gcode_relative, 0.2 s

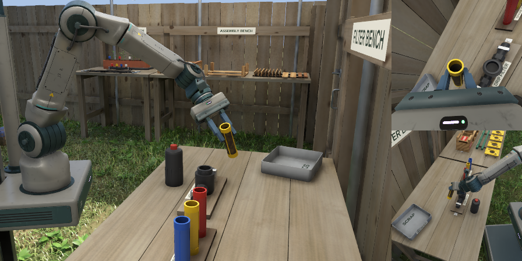R 619 -129 177, 45 -53 -72, -89 -21 -40, 31. Camera 381 -1138 479, 14 95 -27, 99 -14 0

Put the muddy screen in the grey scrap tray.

G91 G1 X38.9 Y19.6 Z-11.6 A12.6 B-6.0 C-8.8 S0.0
